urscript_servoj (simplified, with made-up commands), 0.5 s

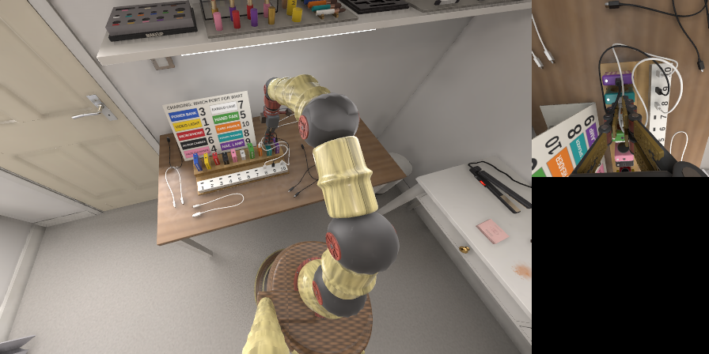R joints -14 21 36 63 6 61 -94, 677 188 132, -3 9 -100, -97 -26 1, 6. Torso joints 131. Base. Camera 46 194 826, 51 0 -86, 1 -100 0
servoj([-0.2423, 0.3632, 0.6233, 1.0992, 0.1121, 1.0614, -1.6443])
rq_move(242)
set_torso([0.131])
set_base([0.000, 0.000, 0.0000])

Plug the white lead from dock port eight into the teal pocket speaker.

servoj([-0.2472, 0.3769, 0.6285, 1.0956, 0.1090, 1.0481, -1.6650])
rq_move(255)
